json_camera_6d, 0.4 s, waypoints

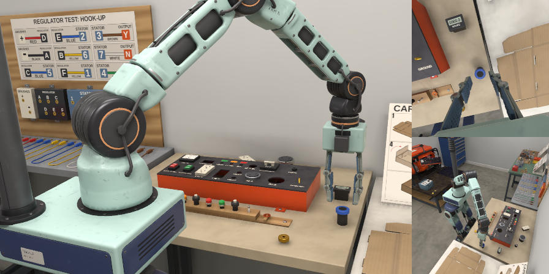R 347 144 1114, 6 96 28, 90 7 -43, 50. Base. Camera 560, -6 -96 -28
{"arm": {"position": [0.347, 0.144, 1.114], "rotation": [0.431, -0.279, 0.858, 0.900, 0.068, -0.430], "gripper": 0.050}, "base": [0.000, 0.000, 0.000]}

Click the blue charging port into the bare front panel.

{"arm": {"position": [0.349, 0.170, 1.123], "rotation": [0.431, -0.279, 0.858, 0.900, 0.068, -0.430], "gripper": 0.050}, "base": [0.000, 0.000, 0.000]}
